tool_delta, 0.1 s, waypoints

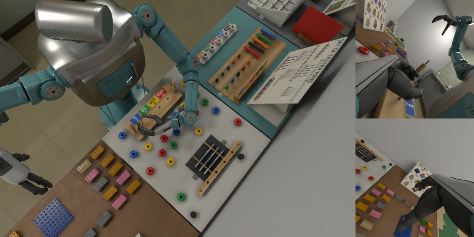R -415 664 46, 0 100 0, 68 0 -73, 96, tips 15 -12 123, 21 106 124, 4 106 125. L -156 956 295, -91 -3 42, 42 2 91, 32, tips 15 -23 124, 22 -70 126, 4 -71 125. Base. Camera 1882, 1 95 31, 100 -1 0

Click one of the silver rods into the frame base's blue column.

R500500500500500500500 L502500499500502501501t501499500i500501500m500499500 B500500500
